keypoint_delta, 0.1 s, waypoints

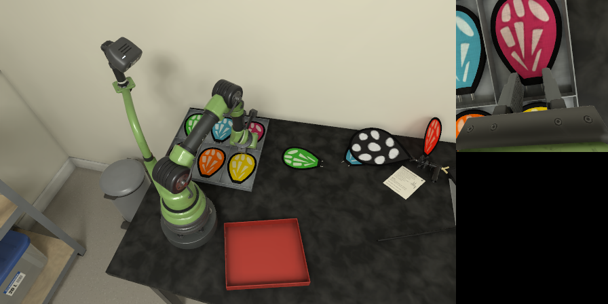R 15 840 737, 15 83 54, 96 0 -26, 32. Camera 868, -5 77 64, 100 7 0

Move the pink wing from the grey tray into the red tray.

R499507499502498502502498502
